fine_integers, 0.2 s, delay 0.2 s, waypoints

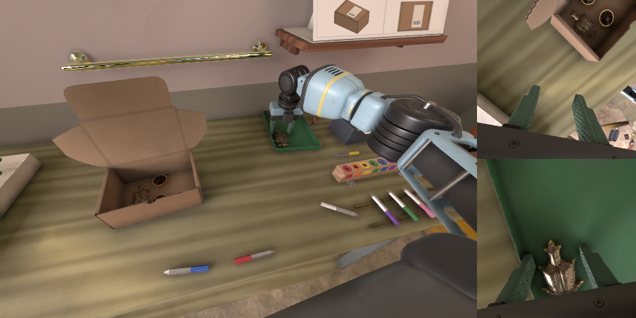R 711 -347 19, 13 -3 -99, -23 -97 0, 60. L 540 329 213, 0 -17 -98, -86 -51 9, 45. Base. Head -17 46. Camera 226 -24 431, 67 -20 -72, -29 -96 0
71094,-34709,1898,30944,-3652,2016,6004,53967,32945,21308,26030,-14665,1278,4460,0,0,0,-2977,8014

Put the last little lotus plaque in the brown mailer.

70970,-34624,1973,30949,-3631,1744,6077,54073,32939,21234,26037,-14676,1301,4460,-1,-8,0,-2978,8012
